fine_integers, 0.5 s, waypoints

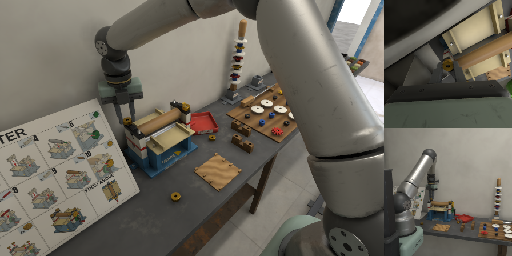R 630 45 177, 0 0 -100, -42 -91 0, 25. Base. Camera 111 284 569, 55 -56 -62, -70 -72 2
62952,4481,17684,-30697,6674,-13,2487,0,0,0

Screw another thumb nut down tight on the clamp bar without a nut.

63019,4405,17574,-22871,21676,4,0,0,6,-1
